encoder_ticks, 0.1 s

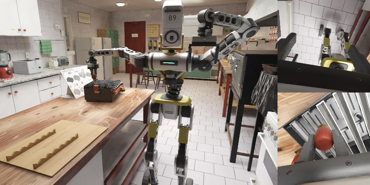R joints 76 135 -90 57 -76 87 -163, -99 -732 215, 1 0 -100, -100 9 -1, 34. L joints -22 135 55 106 136 -97 49, 341 216 427, 0 0 -100, 0 -100 0, 110. Torso joints 443. Base. Camera 1327 251 527, -90 -34 -27, -35 93 -1
2915,3585,1022,2700,1185,3039,191,34,1792,3580,2672,3259,3593,946,2609,110,443,0,0,2048

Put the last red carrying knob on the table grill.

2914,3585,1023,2701,1185,3039,192,24,1792,3580,2672,3259,3593,946,2609,110,443,-63,0,2048
